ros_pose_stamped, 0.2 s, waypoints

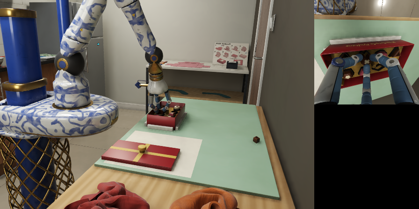R 373 204 73, 5 24 -97, 49 84 24, 21, tips 0 -19 147, 15 9 147, -16 10 147. Base. Camera 673 -863 424, -27 92 -29, 96 29 2
pose: {position: {x: 0.3733, y: 0.2037, z: 0.0727}, orientation: {x: -0.257, y: -0.958, z: -0.125, w: 0.006}}
gripper: {position: 0.0211}
thumb: {thumb_x: 0.0000, thumb_y: -0.0193, thumb_z: 0.1467}
index: {index_x: 0.0153, index_y: 0.0085, index_z: 0.1468}
middle: {middle_x: -0.0162, middle_y: 0.0096, middle_z: 0.1470}
base: {forward: 0.0000, left: 0.0000, turn_left: 0.000}

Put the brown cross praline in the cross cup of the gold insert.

pose: {position: {x: 0.3728, y: 0.2022, z: 0.0724}, orientation: {x: -0.249, y: -0.960, z: -0.125, w: 0.007}}
gripper: {position: 0.0061}
thumb: {thumb_x: 0.0000, thumb_y: -0.0160, thumb_z: 0.1453}
index: {index_x: 0.0121, index_y: 0.0071, index_z: 0.1449}
middle: {middle_x: -0.0114, middle_y: 0.0066, middle_z: 0.1449}
base: {forward: 0.0000, left: -0.0001, turn_left: 0.000}
